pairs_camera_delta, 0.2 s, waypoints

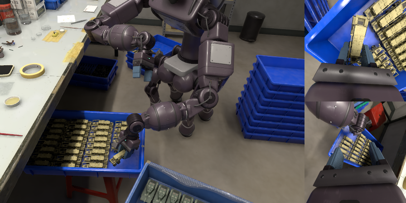R -46 -111 1011, -10 99 -8, -59 -13 -80, 70. L -131 242 1043, -32 85 43, -67 -52 53, 35. Camera 1369, 7 -75 -65

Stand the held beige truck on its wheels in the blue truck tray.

R: position x=+0 y=+0 z=+0 | L: position x=+0 y=+3 z=+3 rotation rx=+0.0 ry=-0.1 rz=+0.0 grip=-4
